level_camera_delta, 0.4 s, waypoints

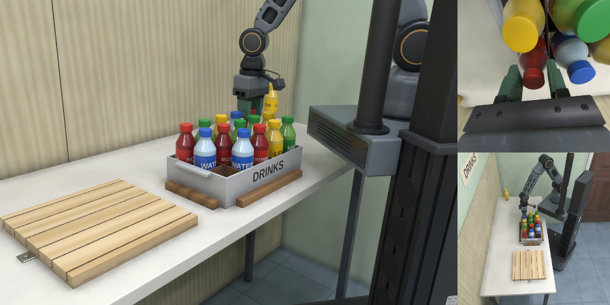R 67 249 1050, -1 100 1, -65 0 -76, 40. Base. Camera 388, 1 33 94, 100 -4 0

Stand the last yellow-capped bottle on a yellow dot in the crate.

R500479501500500500508 B500500500
